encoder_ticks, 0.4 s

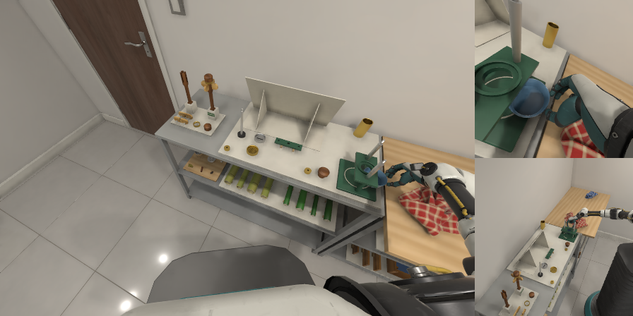R joints -1 61 63 78 -39 2, 387 -669 55, 12 23 -97, 87 -49 -1, 30, tips 16 27 123, 23 72 125, 6 72 124, -10 40 65, -22 39 59. Torso joints 410. Base. Camera 68 -15 705, 60 -6 -79, -10 -99 0
2040,2744,2761,2940,1610,2071,30,16,27,123,23,72,125,6,72,124,-10,40,65,-22,39,59,410,0,0,2048

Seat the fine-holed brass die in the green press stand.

2043,2743,2761,2944,1606,2070,42,14,18,124,24,76,125,6,75,125,-10,40,65,-21,39,60,410,0,0,2048
